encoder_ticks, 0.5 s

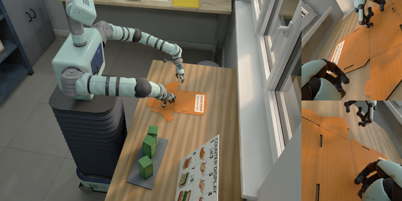R joints 93 17 -119 83 48 -27 89, 464 67 8, -2 -1 -100, 68 73 -2, 32, tips 13 9 91, 13 69 91, 5 37 63. L joints 36 53 -39 75 114 -60 -40, 520 285 22, 5 -9 -99, -51 85 -10, 31, tips 13 -9 91, 13 -69 91, 5 -37 63. Torso joints 323. Base. Camera 521 -1026 1161, -11 69 -71, 99 13 -2
3107,2239,696,2988,2594,1743,3064,32,13,9,91,13,69,91,5,37,63,2454,2656,1608,2898,3347,1370,1590,31,13,-9,91,13,-69,91,5,-37,63,323,0,0,2048

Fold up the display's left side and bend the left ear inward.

3082,2215,680,2944,2570,1766,3072,32,13,9,91,13,70,91,5,37,63,2445,2651,1607,2896,3334,1389,1592,31,12,-9,91,13,-69,91,5,-37,63,322,0,0,2048
